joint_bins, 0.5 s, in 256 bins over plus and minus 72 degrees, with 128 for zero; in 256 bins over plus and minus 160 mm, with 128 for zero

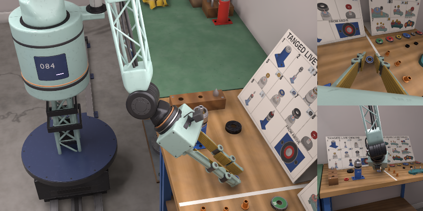R joints -22 55 106 128 39 18, 857 519 32, 38 69 -61, 88 -48 0, 33. Torso joints 159. Camera 1600 154 940, -76 15 -63, 19 98 0

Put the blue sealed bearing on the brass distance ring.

129 115 140 120 129 131 34 128
